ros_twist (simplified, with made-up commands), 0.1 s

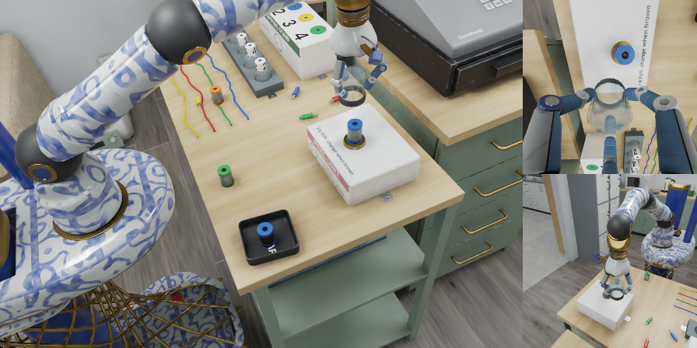R 665 -15 1023, 0 0 -100, -84 54 0, 48, tips 0 -32 146, 27 16 146, -29 17 146. Base. Camera 283 -675 1608, 14 66 -74, 92 -37 -15

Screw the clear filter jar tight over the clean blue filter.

twist: {linear: {x: -0.066, y: -0.132, z: 0.037}, angular: {x: -0.05, y: 0.06, z: 1.25}}
gripper: {position: 0.033}
thumb: {thumb_x: 0.000, thumb_y: 0.000, thumb_z: 0.000}
index: {index_x: 0.000, index_y: 0.000, index_z: 0.000}
middle: {middle_x: 0.000, middle_y: 0.000, middle_z: 0.000}
cmd_vel: {linear: {x: 0.000, y: 0.000}, angular: {z: 0.00}}
